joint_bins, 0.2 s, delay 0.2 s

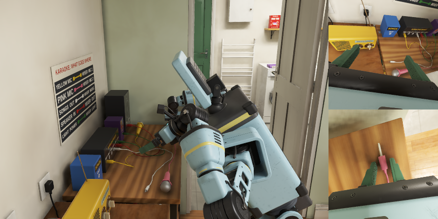R joints 94 101 -70 105 72 -82 99, 361 -662 18, 1 -35 -94, -100 1 -1, 32. L joints 106 77 -19 141 96 -85 -133, 401 274 310, 73 -34 -59, -36 -93 9, 110. Torso joints 307. Base. Camera 279 1220 725, 7 -95 -29, -100 -7 -1

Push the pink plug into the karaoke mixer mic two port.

128 128 128 128 129 127 128 0 128 128 128 128 128 128 128 255 128 128 128 128
